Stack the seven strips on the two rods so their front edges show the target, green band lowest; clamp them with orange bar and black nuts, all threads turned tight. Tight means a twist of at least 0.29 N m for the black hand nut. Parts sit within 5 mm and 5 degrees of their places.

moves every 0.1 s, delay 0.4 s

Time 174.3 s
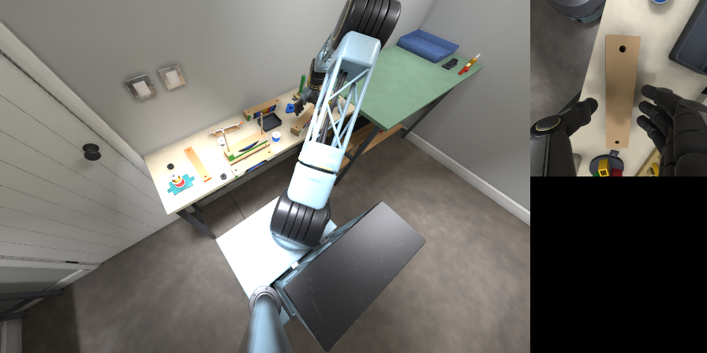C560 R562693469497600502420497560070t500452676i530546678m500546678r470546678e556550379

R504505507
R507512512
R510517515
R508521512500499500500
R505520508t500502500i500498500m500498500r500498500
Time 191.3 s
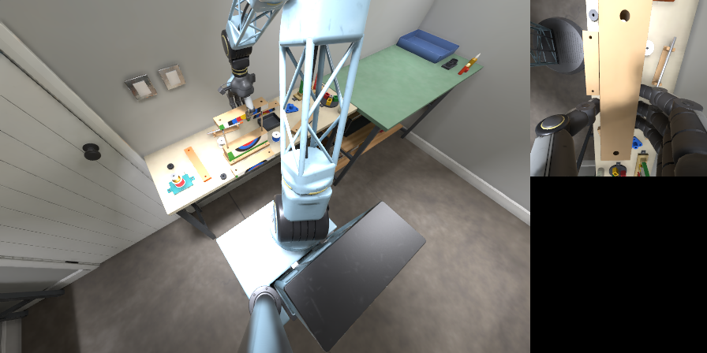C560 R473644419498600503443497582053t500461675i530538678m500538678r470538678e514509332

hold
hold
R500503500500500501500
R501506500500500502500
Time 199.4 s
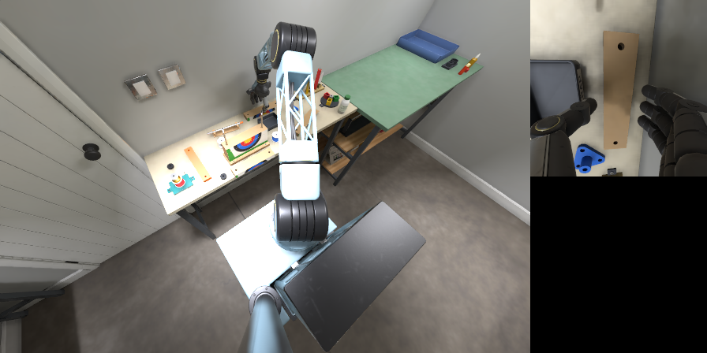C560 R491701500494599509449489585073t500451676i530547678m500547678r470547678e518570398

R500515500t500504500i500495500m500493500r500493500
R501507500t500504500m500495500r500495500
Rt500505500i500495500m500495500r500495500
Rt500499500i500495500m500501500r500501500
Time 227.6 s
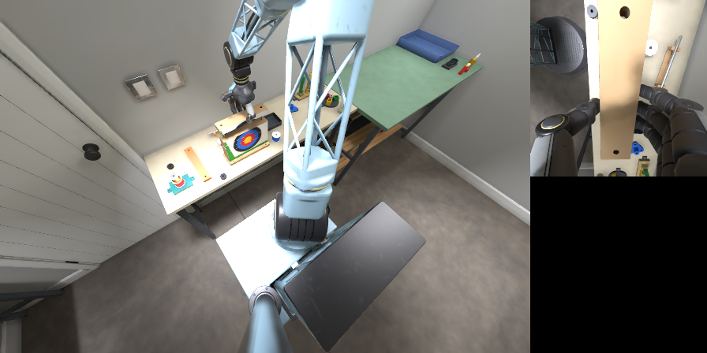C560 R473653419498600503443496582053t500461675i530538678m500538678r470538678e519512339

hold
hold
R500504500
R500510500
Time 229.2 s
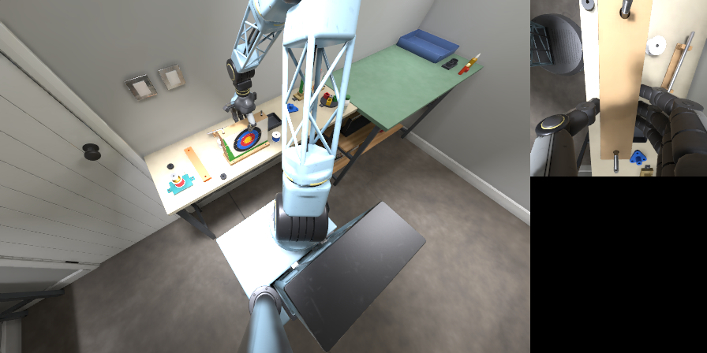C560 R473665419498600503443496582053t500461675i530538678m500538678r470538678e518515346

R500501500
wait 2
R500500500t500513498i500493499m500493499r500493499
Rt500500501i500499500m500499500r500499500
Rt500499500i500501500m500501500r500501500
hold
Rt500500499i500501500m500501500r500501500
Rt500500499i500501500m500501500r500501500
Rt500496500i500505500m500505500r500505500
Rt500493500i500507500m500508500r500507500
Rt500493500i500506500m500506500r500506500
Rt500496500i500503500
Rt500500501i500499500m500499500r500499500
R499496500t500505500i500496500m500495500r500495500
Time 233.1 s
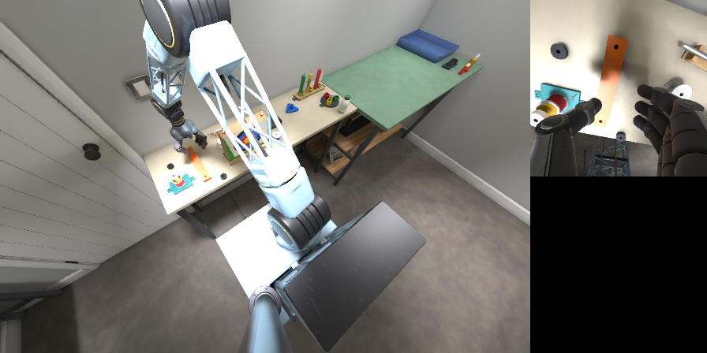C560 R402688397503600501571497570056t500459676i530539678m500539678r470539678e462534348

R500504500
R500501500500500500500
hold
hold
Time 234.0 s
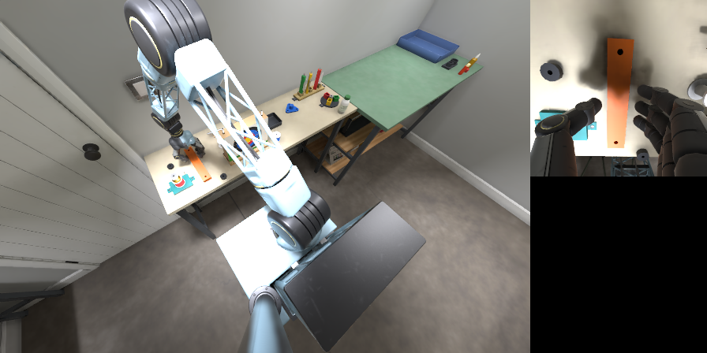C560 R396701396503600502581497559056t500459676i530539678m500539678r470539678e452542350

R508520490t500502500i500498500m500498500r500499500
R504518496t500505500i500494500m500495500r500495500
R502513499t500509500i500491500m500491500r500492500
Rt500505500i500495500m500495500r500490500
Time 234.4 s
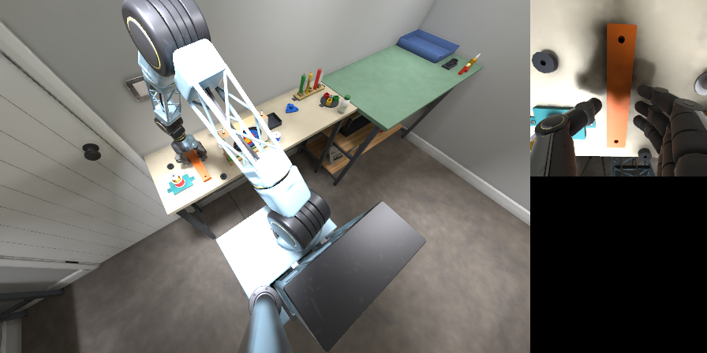C560 R400705391503600502581497559056t500459676i530539678m500539678r470539678e452542349

R501502500t500505500i500494500m500495500r500496500
Rt500501500i500496500m500499500r500496500
Rt500511497i500494498m500495499r500496499
Rt500523493i500489497m500489497r500490497
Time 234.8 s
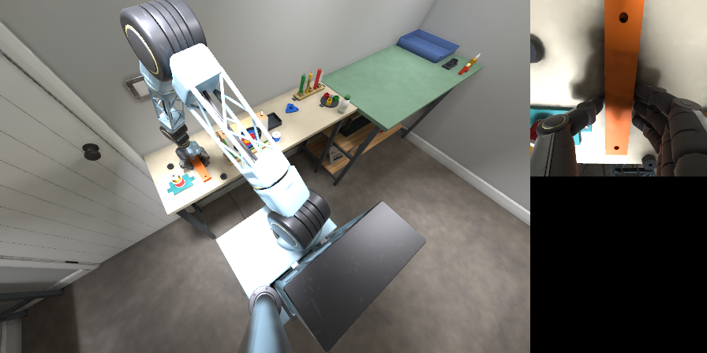C560 R402712388503600502581497559049t500462676i530535678m500534678r470535678e449545350

Rt500532488i500485495m500484495r500485495
Rm500485496r500486496
Ri500484496m500485496r500485496
hold
R501498501
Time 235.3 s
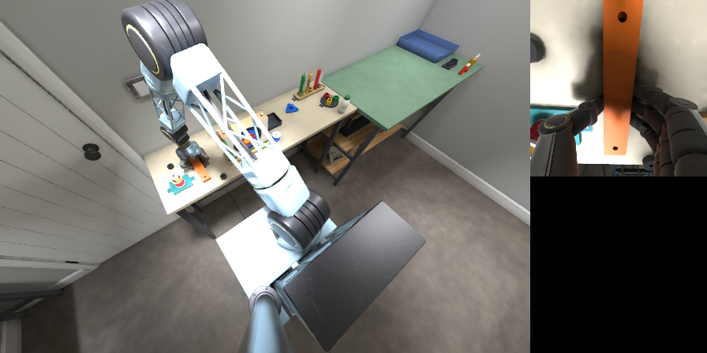C560 R401712388502600501581497559041t500465675i530530678m500530678r470530677e449545350

R501491501500499500500
R502478501500498500500
R506463501500495500500
R512452501500492500500e531469490
R518446502500488500500e540466490
R522445503500485500500
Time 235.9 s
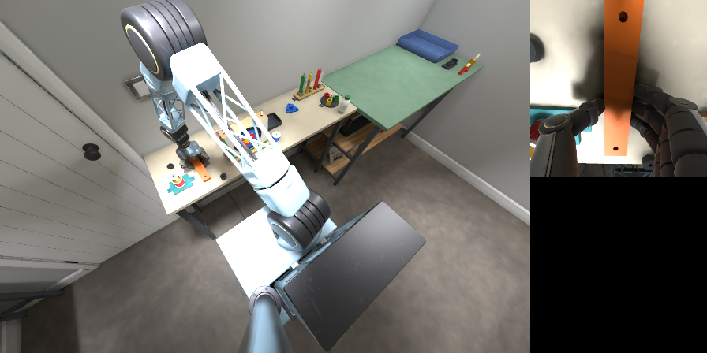C560 R402711388503600502581497559041t500466675i530530678m500530678r470530677e450544349

R525445503499482500500
R525445503499481500500
R527446504499480500500
R529447505499479500500
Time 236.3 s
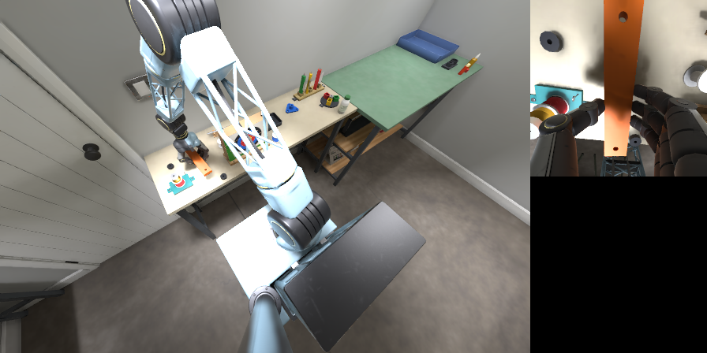C560 R406694389502600502574497567041t500466675i530530678m500530678r470530677e461533345

R531449506499478499500
R533451509499478499500
R536454512500477500500
R539458516500475500500
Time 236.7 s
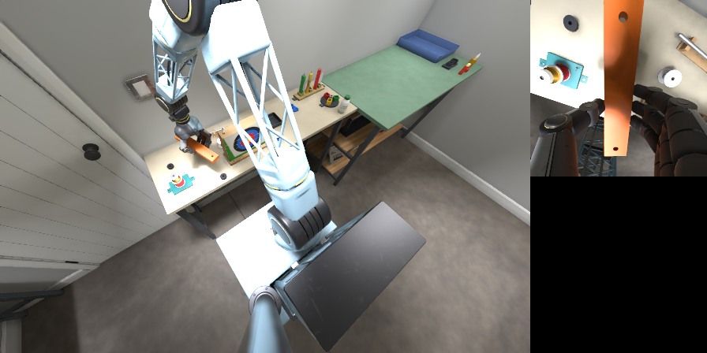C560 R416672390501600503554497584041t500466675i530530678m500530678r470530677e479520339

R543463519499474500500
R546471525499473499500
R548480529500473499500
R549487532500473500500
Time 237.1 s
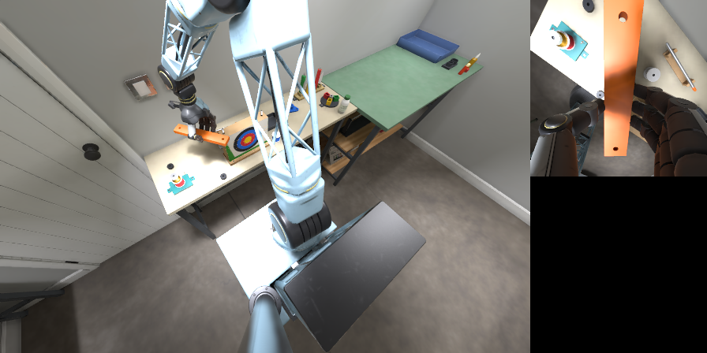C560 R429652393500600503526497596041t500466675i530530678m500530678r470530677e495511330

R549492533500473500500e521500507
R546497532501475499500
R541503528501478499500
R533510521501482500500
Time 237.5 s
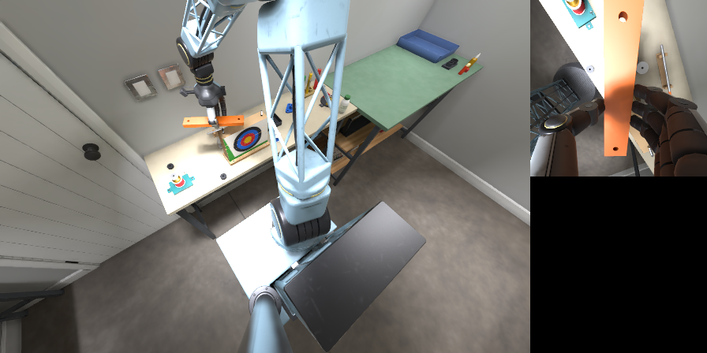C560 R447640402500600502489498599041t500466675i530530678m500530678r470530677e506507325

R526517516500486500500
R518520510500491499500
R509518505500495499500
R502512501
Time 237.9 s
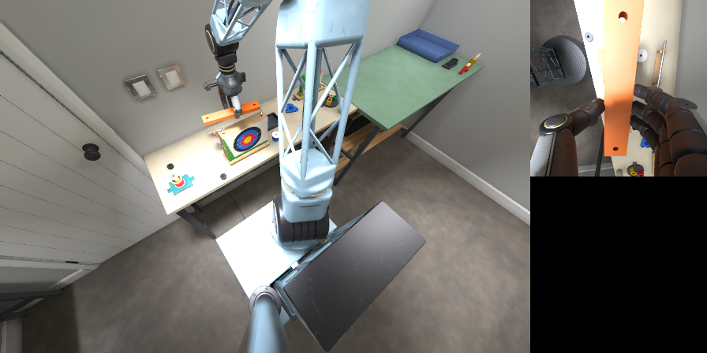C560 R465638414499600502456497590041t500466675i530530678m500530678r470530677e513507328

hold
hold
hold
hold
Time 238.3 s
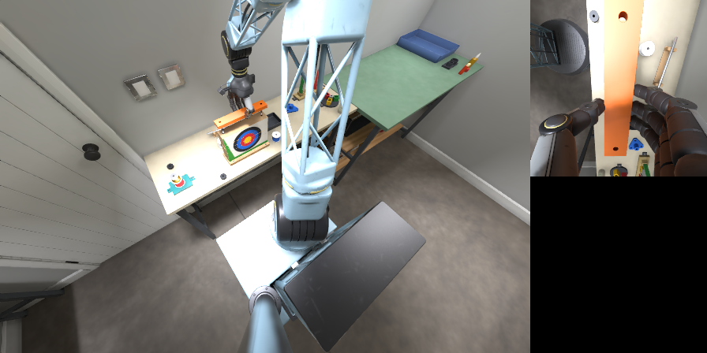C560 R473646419499600502443498582041t500466675i530530678m500530678r470530677e516510333

R500503499
R500507499
R500509499
R500509500
R500509500
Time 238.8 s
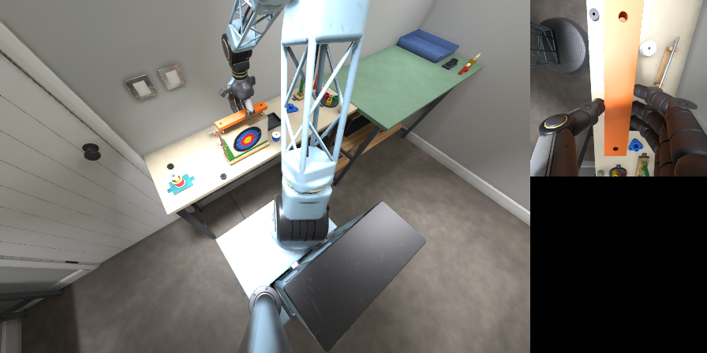C560 R473647419499600502443498582041t500466675i530530678m500530678r470530677e516510334

R500508500
hold
hold
hold
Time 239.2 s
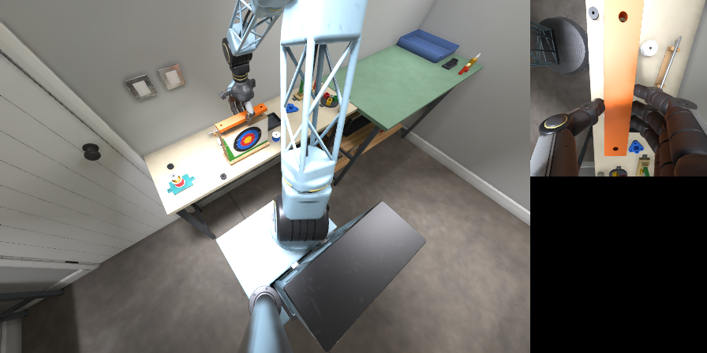C560 R473650419499600502443498582041t500466675i530530678m500530678r470530677e515511336

hold
hold
R500504500
R500508500
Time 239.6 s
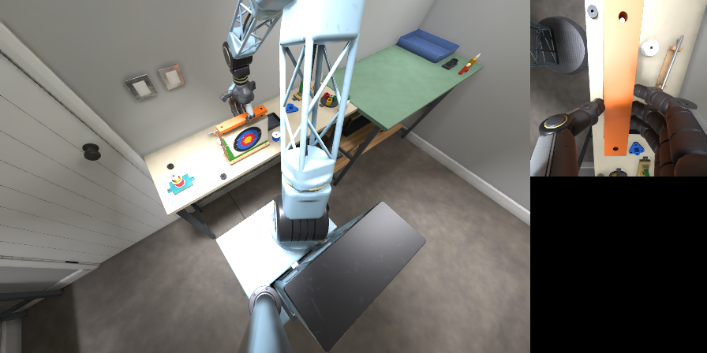C560 R473652419499600502443498582041t500466675i530530678m500530678r470530677e515511337

R500511500
R500511500
R501511499
R500510500t500529491i500483495m500484496r500484496
hold
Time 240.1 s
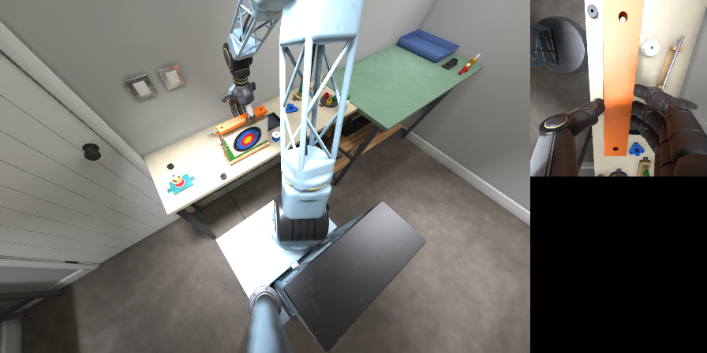C560 R473653419499600502443498582041t500466675i530530678m500530678r470530677e515512338

hold
hold
hold
Rt500515496i500492498m500492498r500492498
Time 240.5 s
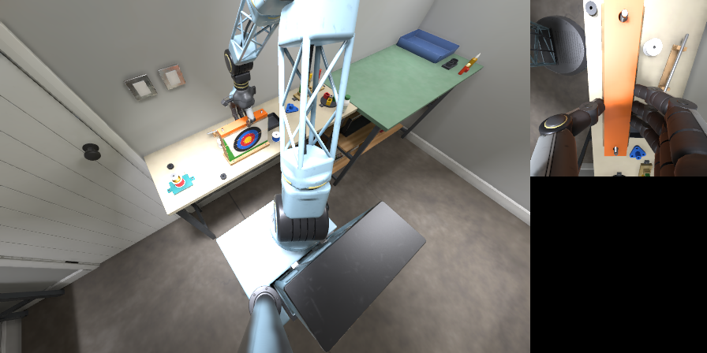C560 R473658419499600502443498582041t500466675i530530678m500530678r470530677e514513341

R500500500t500500499i500499500m500499500r500499500
Rt500499500i500501500m500501500r500501500
hold
Rt500501500i500501500m500501500r500501500
Rt500500499i500501500m500501500r500501500
Rt500496500i500505500m500506500r500506500
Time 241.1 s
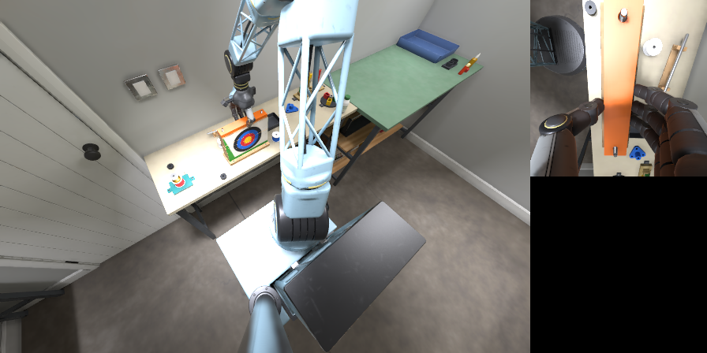C560 R473658419499600502443498582043t500464676i530531678m500531678r470531678e514513341

Rt500493500i500509500m500509500r500509500
Ri500507500m500507500r500507500
Rt500497500
R500496500t500504500i500496500m500495500r500495500
R499490500i500495500m500495500r500495500
R491483499500496500500i500495500m500495500
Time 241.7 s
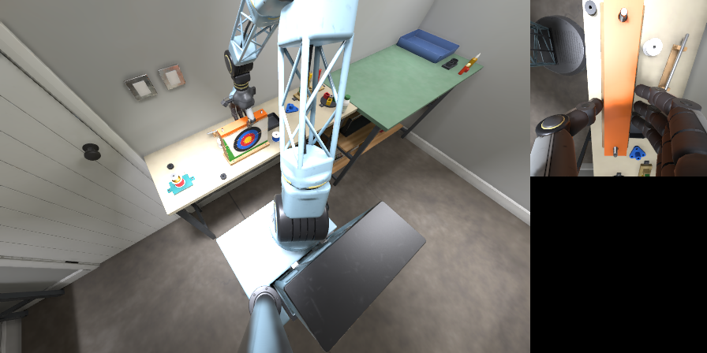C560 R473658419499600502443498582055t500460675i530537678m500538678r470538678e514513341

R479479497500491500500i500498500m500499500r500499500
R464481495500485500500t500510498i500495499m500495499r500495499
R452486494500481500500t500500501i500499500m500499500r500500501
R445493493500478500500t500506499i500496499m500496499r500497499e489506512
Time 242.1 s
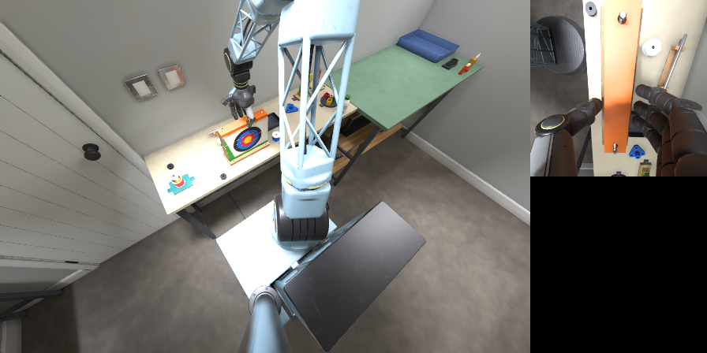C560 R473656419499600502443497582051t500461676i530536678m500536678r470536678e514512340

R442499492500476500500t500497501i500502500m500501500r500501500
R443505490500476500500
R443509487500476500500m500502501
R444514485500477500500r500501501
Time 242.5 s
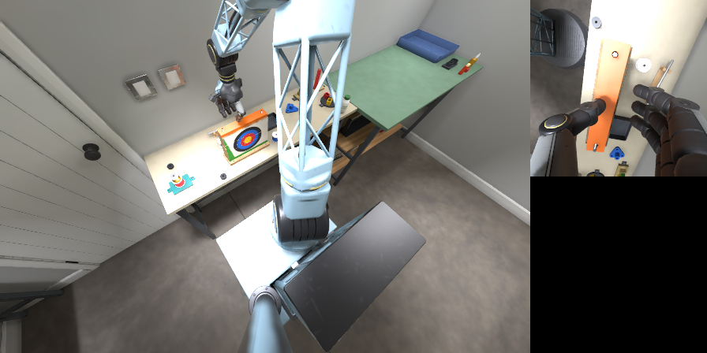C560 R457649417498600502427497568044t500466675i530533678m500533678r470533678e512512338

R446519484500477500500
R449523483500478501500
R451525482500478501500
R451526481500478501500
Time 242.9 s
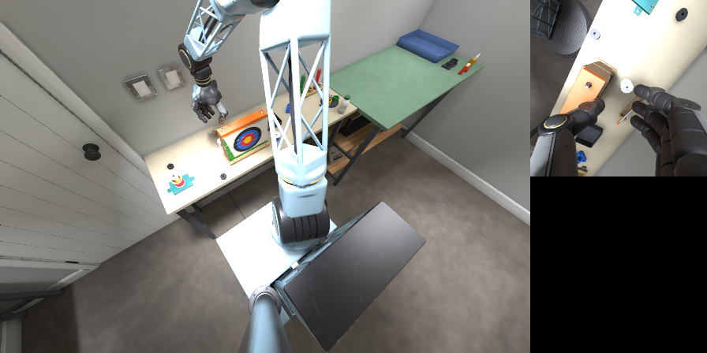C560 R435651413499600501408498540046t500464676i530534678m500534678r470533677e505516345

R451527481500478500500
R452529482500479500500e472526521
R453529482500479501500e472527520
R454530482500478501500e470528518
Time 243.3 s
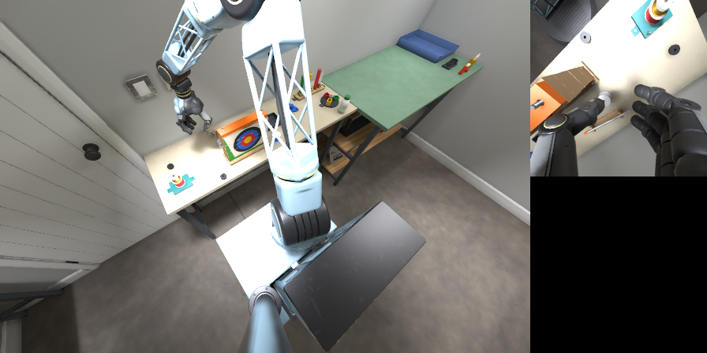C560 R414660406498600500400498510047t500464676i530534678m500534678r470534678e495523354

R454530481501477501500e468529516
R453531480501478501500
R454532481500479501500
R457534483500479501500
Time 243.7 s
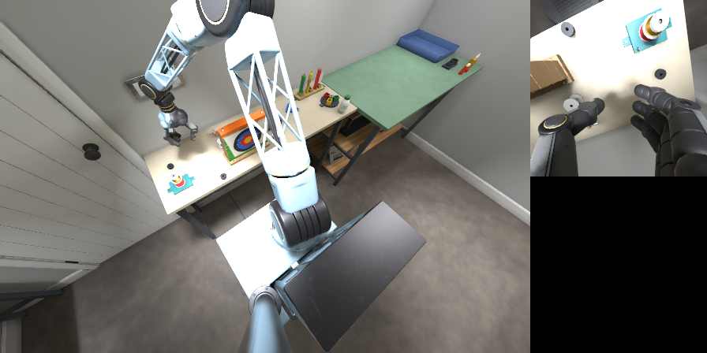C560 R395672399499600499402499480047t500464676i530534678m500534678r470534678e483534362

R460536484500480501500
R466536486501484501500
R475534490501488501500
R486528494501493501500
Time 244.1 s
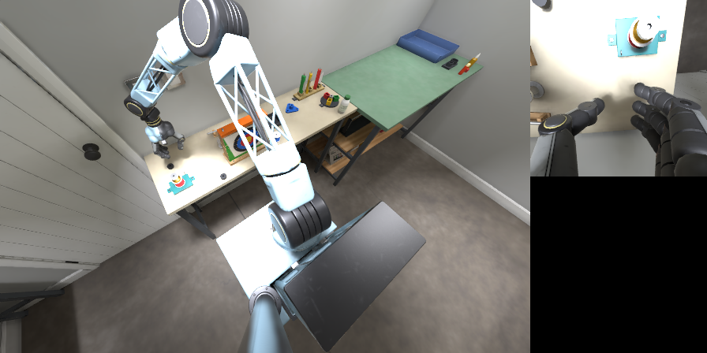C560 R376684391499600498413498451047t500464676i530534678m500534678r470534678e470546368

R494519498500497501500
R499511499
R501505500
R501502500
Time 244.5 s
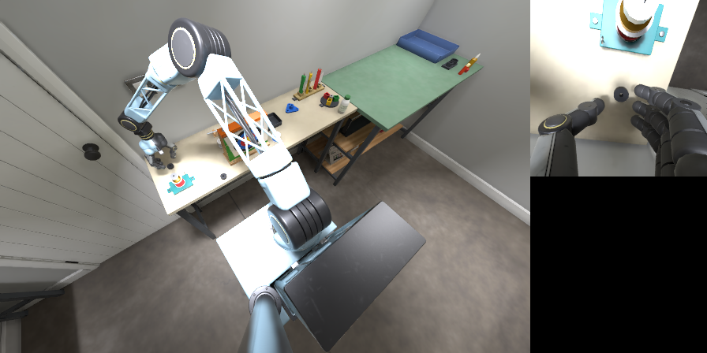C560 R364699387499600499425498433047t500464676i530534678m500534678r470534678e457560371

hold
hold
hold
R500505500
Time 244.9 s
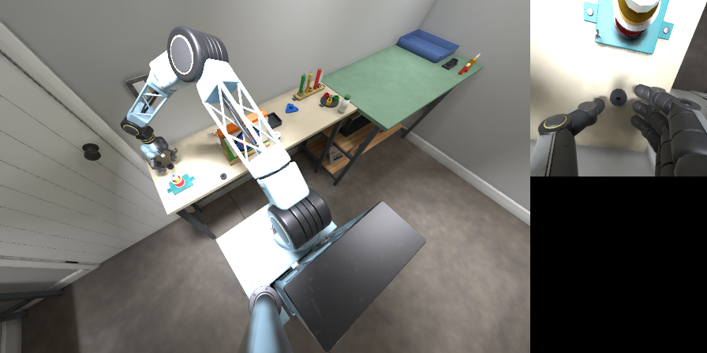C560 R363703386498600498426498432047t500464676i530534678m500534678r470534678e455564372

R500510500
R500517500
R499519500t500502500i500499500m500498500r500498500
R500517500t500505500i500495500m500495500r500494500
R500512500i500492500m500495500
Rt500505500i500496500m500495500r500494500
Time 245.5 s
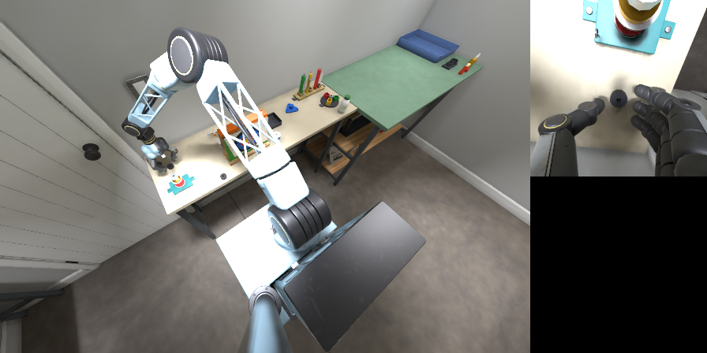C560 R363705386498600499426498433047t500464676i530534678m500534678r470534678e454565373

Rt500505500i500496500m500495500r500494500
Ri500496500m500495500
Rt500505500
Rt500505499i500498500m500497499r500497499
